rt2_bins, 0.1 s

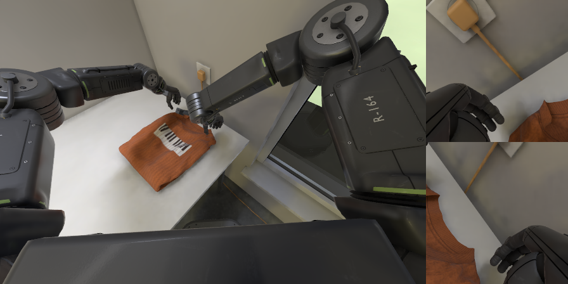R 498 -8 865, -9 5 -99, 87 -47 -10, 31, tips 13 18 104, 17 61 105, 3 61 106, -11 61 102, -23 63 92. L 655 152 863, -8 4 -100, -85 52 9, 30, tips 13 -18 104, 18 -61 105, 3 -61 105, -10 -62 102, -23 -63 92. Base. Head -3 56. Camera 126 -2 1326, 55 -3 -83, -5 -100 0

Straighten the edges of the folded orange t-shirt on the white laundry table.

0 129 128 125 127 126 127 156 128 128 128 128 128 128 128 128 128 128 128 128 128 128 128 129 128 125 126 126 127 157 128 128 128 128 128 128 128 128 128 128 128 128 128 128 128 128 128 128 128 128
